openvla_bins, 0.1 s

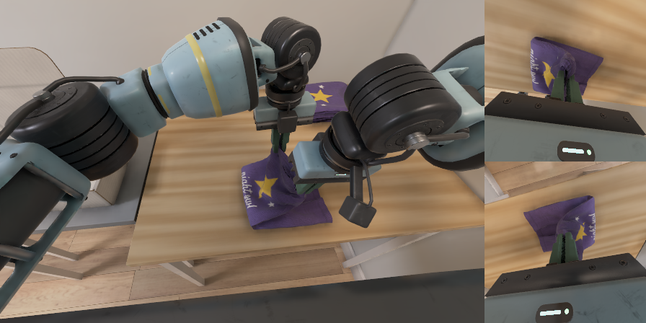R 120 49 363, -13 49 86, -99 2 -16, 4. L 87 -36 445, 7 66 75, 99 -12 1, 7. Base. Head -5 52. Camera 460, 0 -62 -79

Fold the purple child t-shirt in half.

133 130 132 128 127 128 1 132 131 131 128 128 128 18 128 128 128 128 128
